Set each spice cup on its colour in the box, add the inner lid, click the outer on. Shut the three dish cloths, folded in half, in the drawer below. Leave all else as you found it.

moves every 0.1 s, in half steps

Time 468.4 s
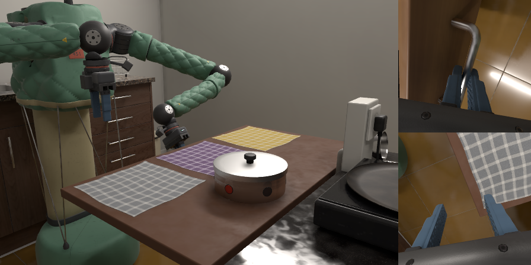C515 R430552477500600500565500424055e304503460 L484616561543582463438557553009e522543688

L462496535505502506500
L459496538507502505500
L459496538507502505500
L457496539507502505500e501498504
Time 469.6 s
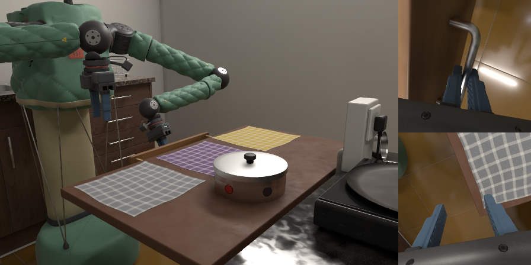C515 R430552477500600500565500424055e304503460 L462616580535588469433547558009e520547694

L460496540507502505500
L468496536506502503500
L473496530506502503500
L481496523
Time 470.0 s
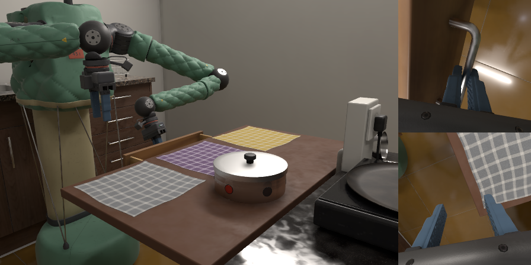C515 R430552477500600500565500424055e304503460 L456616585533590471432544559009e520548695

L487496518
L491496514
hold
hold
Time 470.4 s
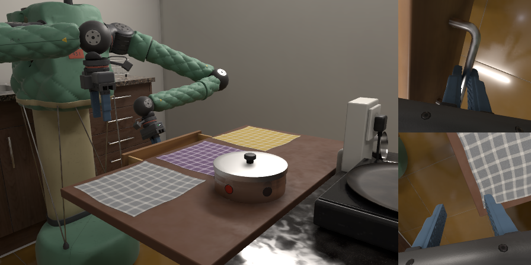C515 R430552477500600500565500424055e304503460 L455616587532590472431543559009e519549695

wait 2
L494496511503502500500
L491496514504502502500
L490496515
L488496517
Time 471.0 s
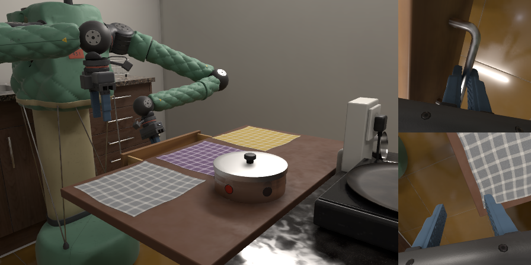C515 R430552477500600500565500424055e304503460 L454616588532591472431542559009e519549695

L487496518504502502500
L487496518
L487496518504502502500
L487496518504502502500
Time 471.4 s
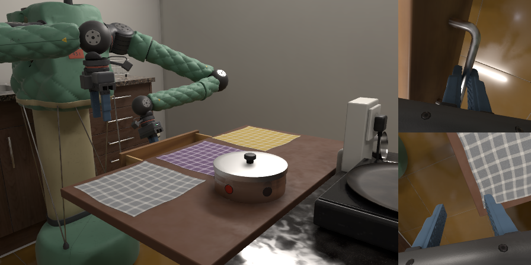C515 R430552477500600500565500424055e304503460 L452616589531591473431541559009e519550696

L488496517
L487496518504504502500
L487496518506504503500
L487496518
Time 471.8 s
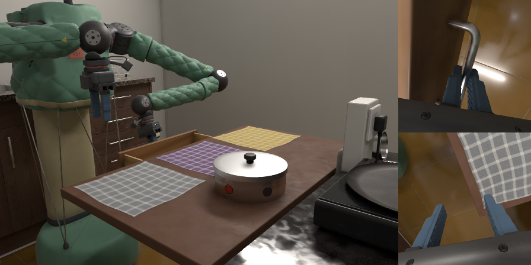C515 R430552477500600500565500424055e304503460 L450616591529592474430539560009e519550696

L487496518504502502500
L487496518
L487496518504502502500e502494493
L487496518
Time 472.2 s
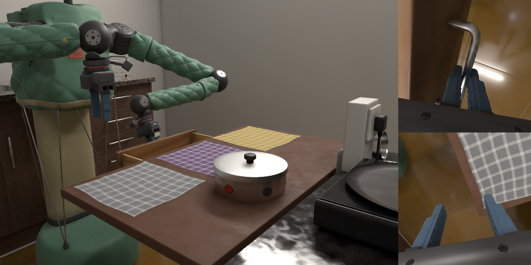C515 R430552477500600500565500424055e304503460 L448616593528593475430538560009e519550696

L487496518506502500500
L487496518507502502500
L487496518
L487496518
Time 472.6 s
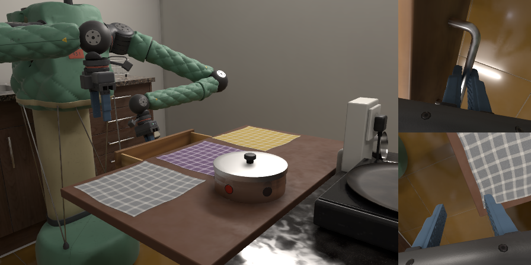C515 R430552477500600500565500424055e304503460 L446616594527593476429536561009e519551696

L485496519504502502500
L485496516
L485496516504504502500
L485496516504504502500
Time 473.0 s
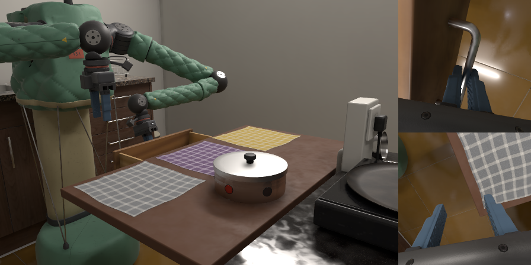C515 R430552477500600500565500424055e304503460 L444616596526594477429535561009e518551696

L484496518506504503500
L485496516
L485496516
L485496516504502502500
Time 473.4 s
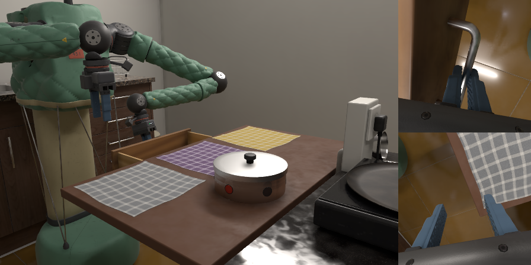C515 R430552477500600500565500424055e304503460 L442616598525594478429534562009e518552697

L485498516
L485498516504504502500
L485498516504504502500
L485498516506504503500
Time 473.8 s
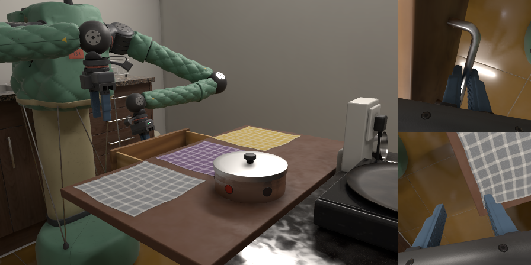C515 R430552477500600500565500424055e304503460 L440616599524595479428532562009e517553697

L485498516
L484498518
L484498518504502502500
L484498518
